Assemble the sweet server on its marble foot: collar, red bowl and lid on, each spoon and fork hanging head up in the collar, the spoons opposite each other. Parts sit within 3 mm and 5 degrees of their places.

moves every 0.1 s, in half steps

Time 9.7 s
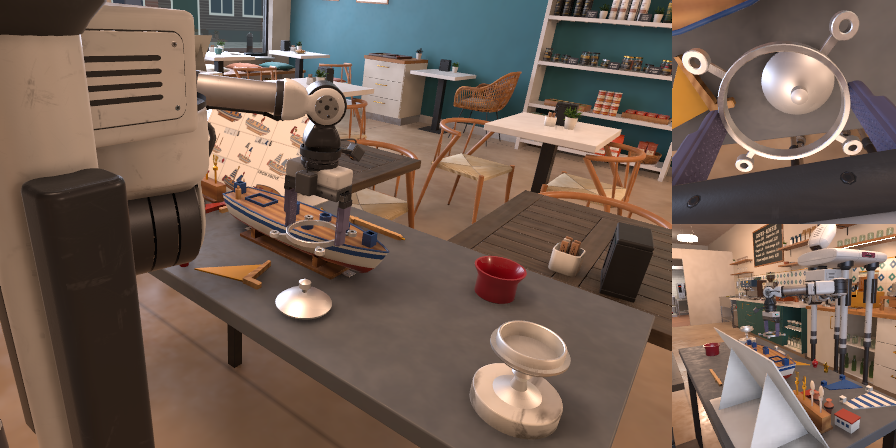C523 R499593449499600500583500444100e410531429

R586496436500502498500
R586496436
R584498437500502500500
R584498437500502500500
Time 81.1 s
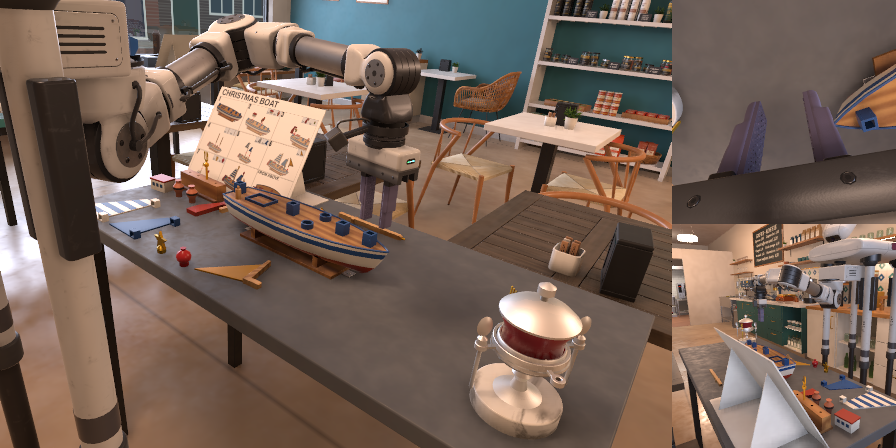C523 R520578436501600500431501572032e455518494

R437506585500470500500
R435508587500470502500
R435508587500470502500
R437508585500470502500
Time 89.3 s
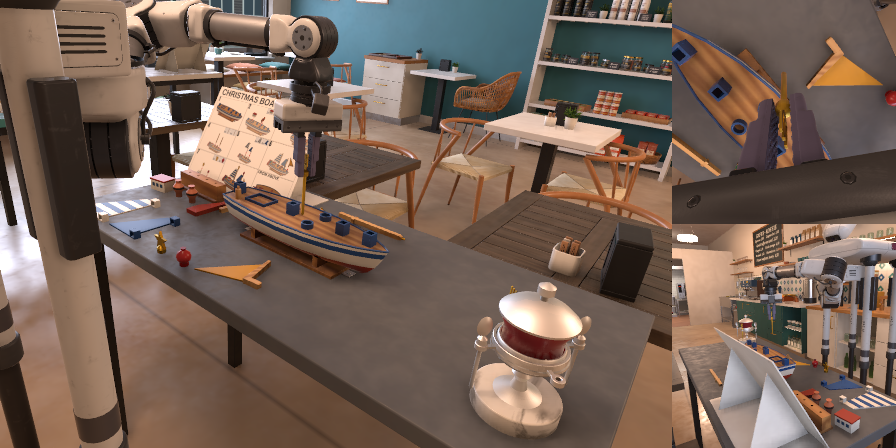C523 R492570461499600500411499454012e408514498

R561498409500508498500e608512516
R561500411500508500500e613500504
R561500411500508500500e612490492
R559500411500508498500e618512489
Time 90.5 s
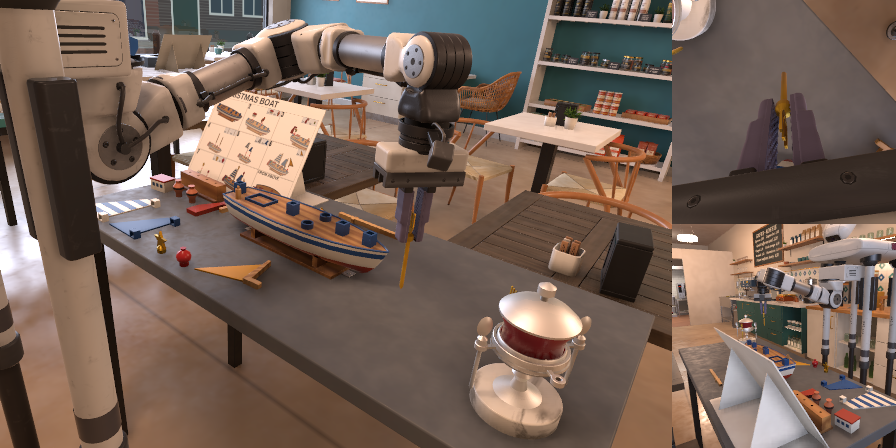C523 R532571403500600500404500472012e480518479

R568502418500508498500
R572504420498508498500
R574504424498510500500
R577504427500510498500
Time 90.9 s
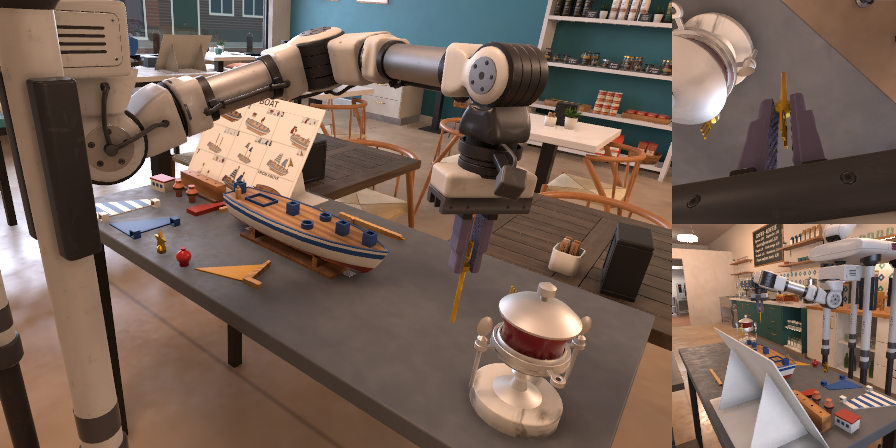C523 R548572386499600500402499479012e495519461

R581504433500508498500
R588504438500508498500
R589506452500508498500
R585506467500508498500
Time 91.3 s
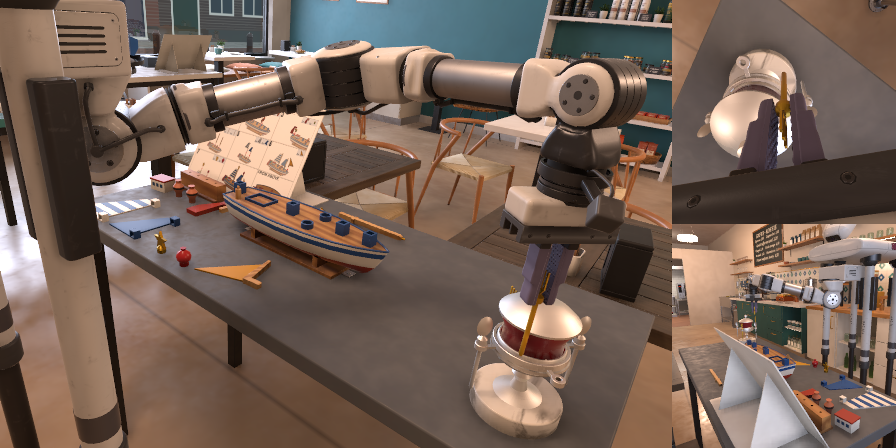C523 R566573373499600500401499485012e506522441

R572502482500506498500e519504434
R556500496500504496500e509498457
R534498502
R515500504500502498500
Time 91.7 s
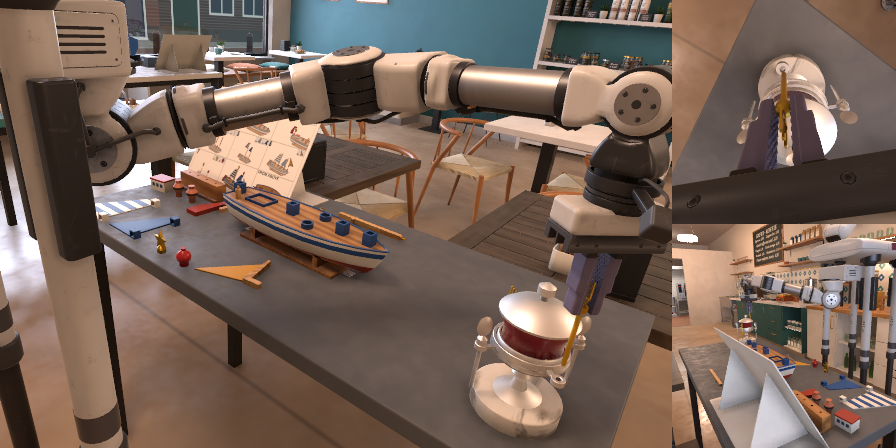C523 R576573371500600499401500487012e509523431

hold
hold
hold
R502508502
R502516504502500500500
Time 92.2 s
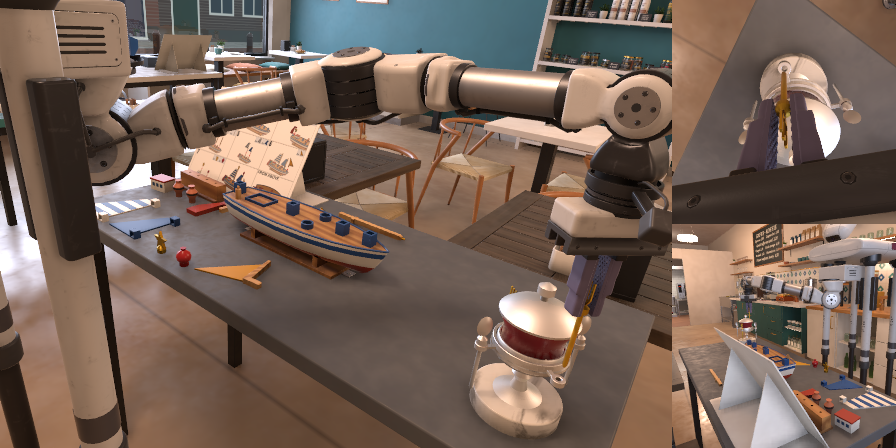C523 R577575372500600500401500488012e509524430

R500520504
R500520500
R500522500
R500522500
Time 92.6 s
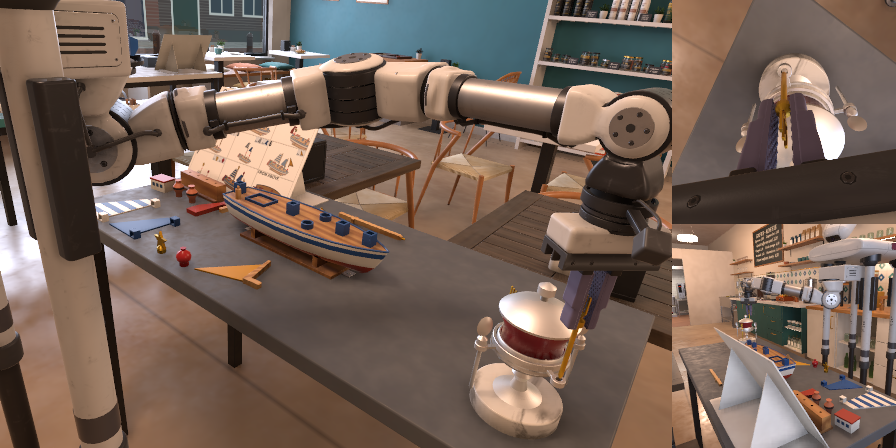C523 R577579372500600501401500488012e509526431

R500526500
R500532500
R500544500
R500552500
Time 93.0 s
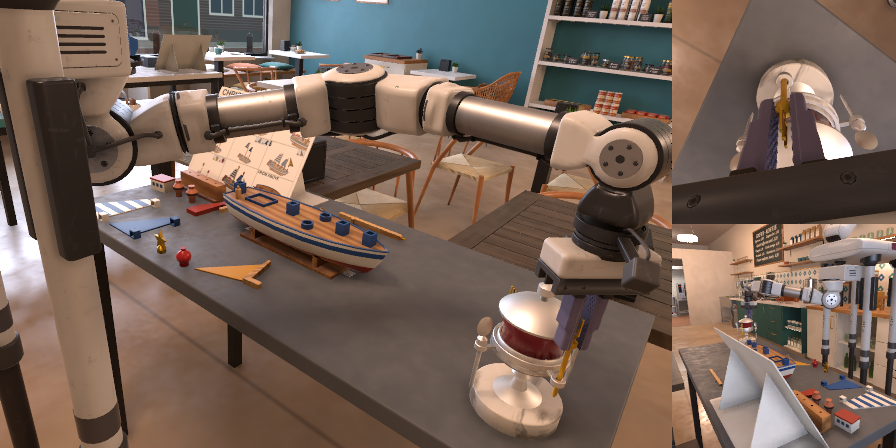C523 R577588372500600500401500488012e510529432

R500554500
R500550500
R500538500
R500526502
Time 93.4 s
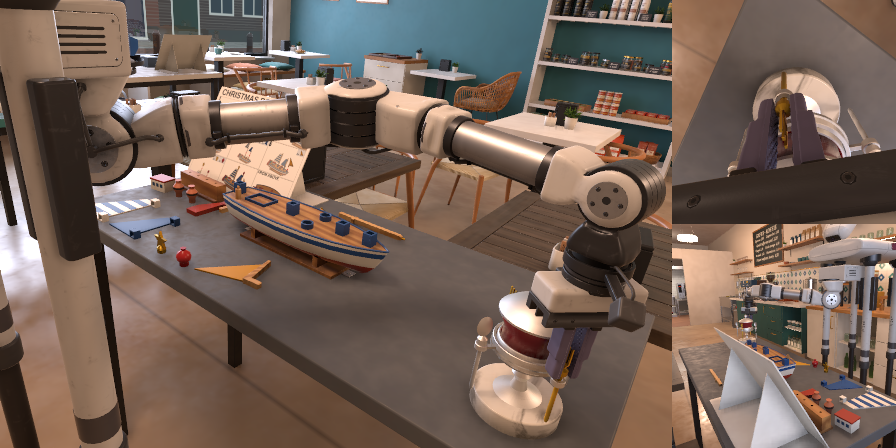C523 R577597372500600500401500488012e511534432

hold
R500504500
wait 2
R500498500500500500520
hold
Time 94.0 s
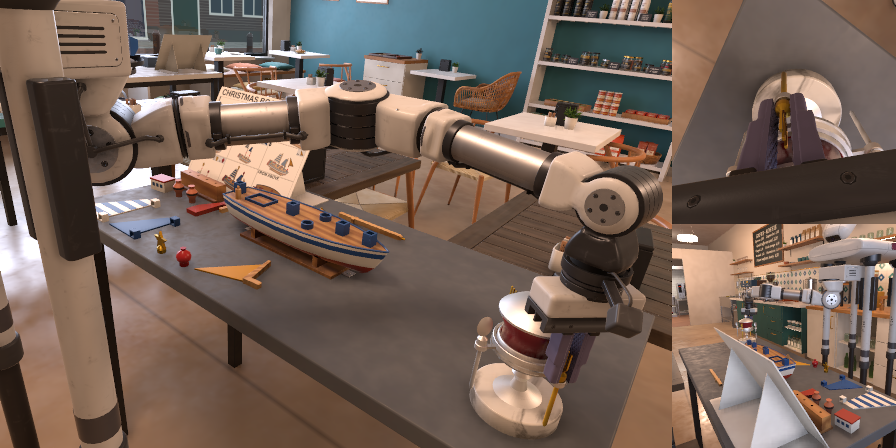C523 R577598372500600500401500488012e511535433

hold
hold
hold
hold
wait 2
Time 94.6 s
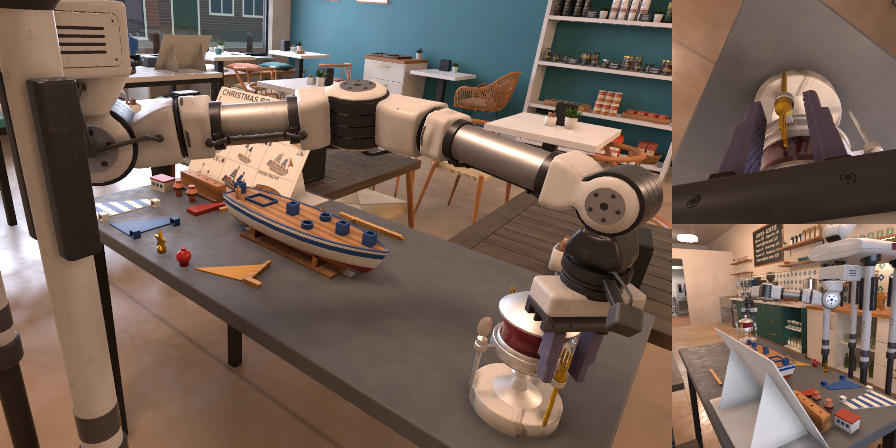C523 R577598372500600500401500488032e511535433

R500486500
R500468500
R500448500
R500436498
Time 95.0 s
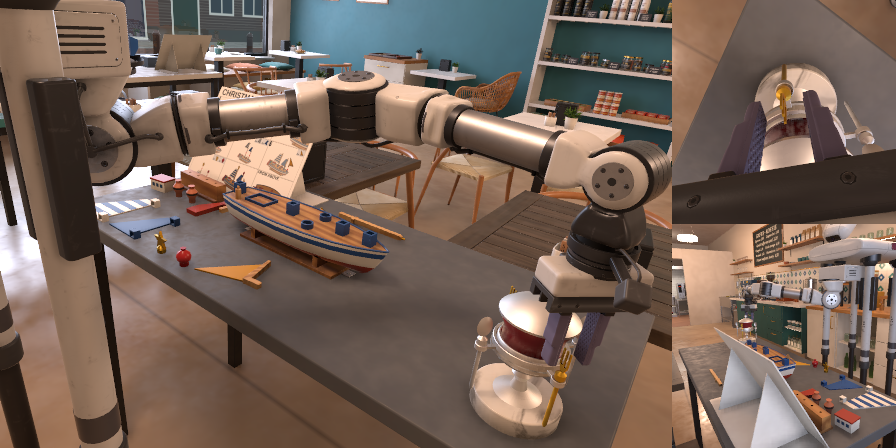C523 R577590372500600500401500488032e510532432

R495428488
R489430477
R486440465
R483454458
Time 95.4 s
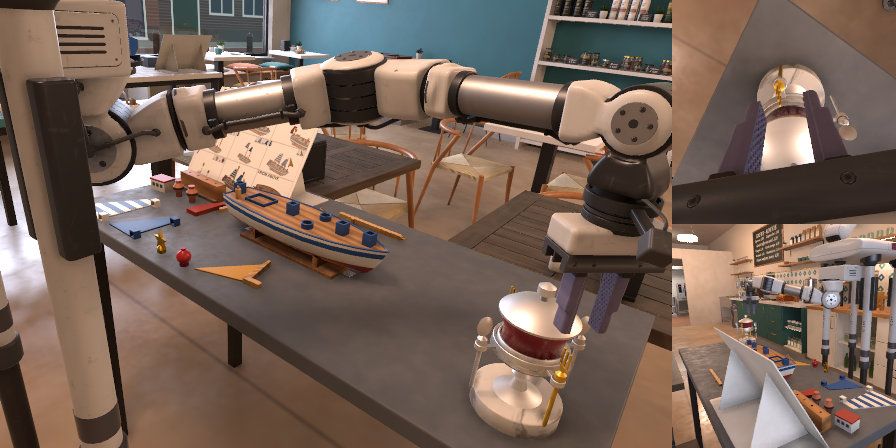C523 R574576366500600500401500488032e509525429

R484470462
R489482471
R495490487
hold
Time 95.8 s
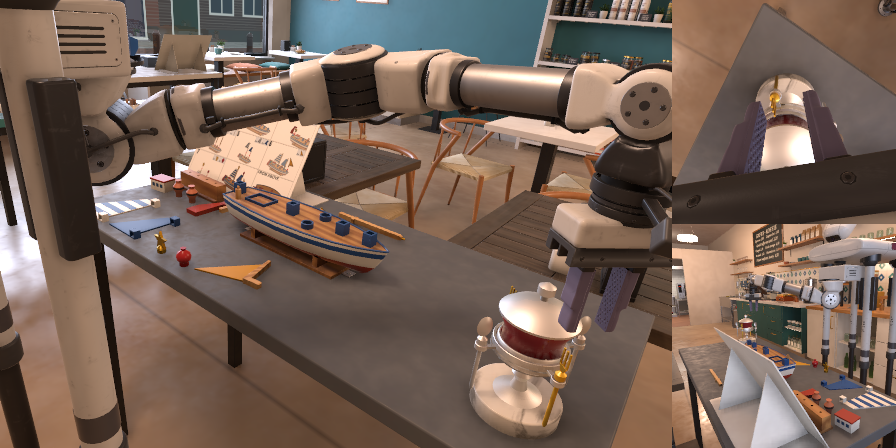C523 R572572361500600501401500488032e509522425

hold
R500502498
hold
R500500500
hold
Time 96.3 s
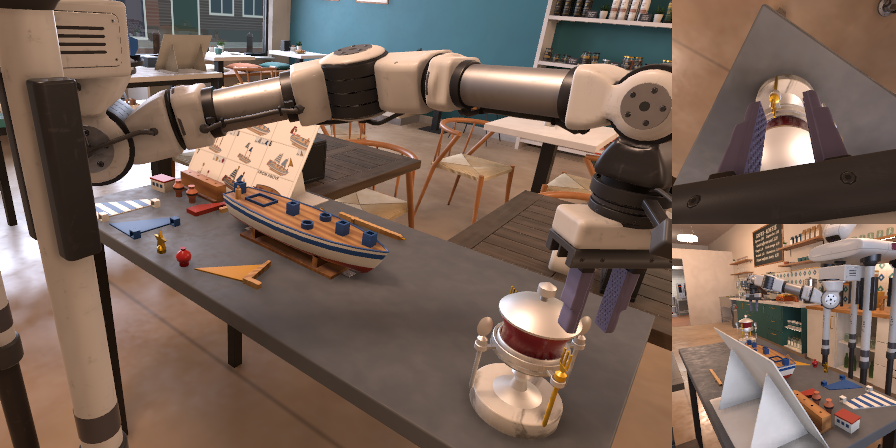C523 R572572361500600500401500488032e509522425

hold
hold
hold
hold
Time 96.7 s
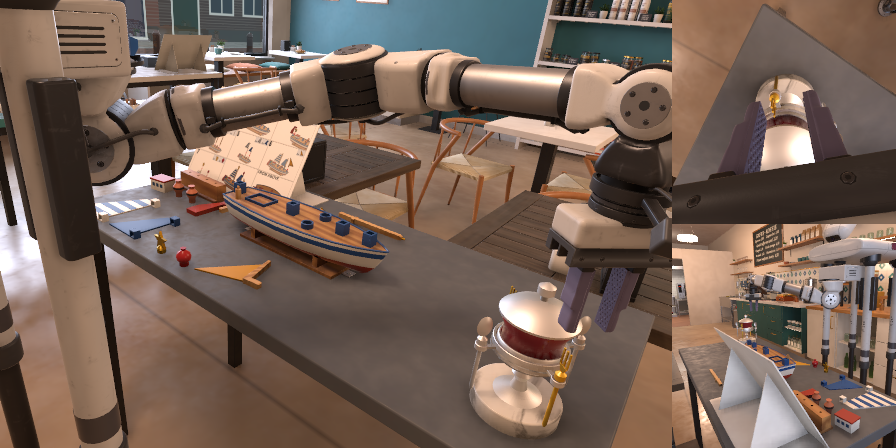C523 R572572361500600500401500488032e509522425

hold
hold
hold
hold
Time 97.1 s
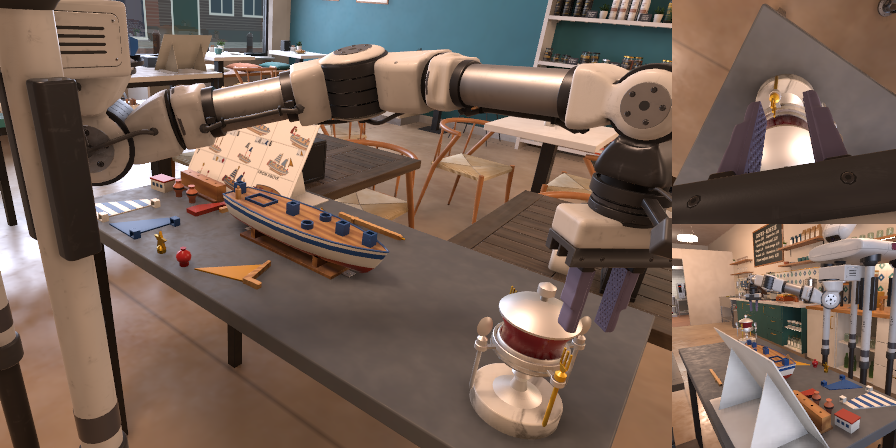C523 R572572361500600500401500488032e509522425

done
